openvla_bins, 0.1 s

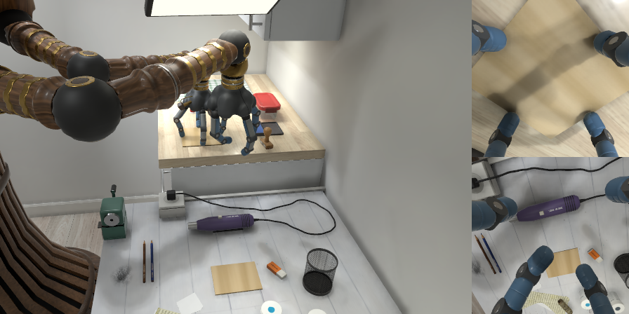R -14 -50 1081, -3 78 63, 65 49 -58, 100, tips 0 -60 179, 85 0 179, 0 60 179, -9 0 167. L -134 -96 1434, -3 86 51, -98 7 -18, 124, tips 0 72 178, 74 2 179, -1 -72 179, -73 2 179. Camera 1582, 4 -86 -51

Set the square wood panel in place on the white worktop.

128 130 128 128 129 128 130 128 128 128 128 128 128 128 128 128 131 128 125 128 128 128 128 128 128 143 128 128 128 128 128 128 128 128 128 128 128 128
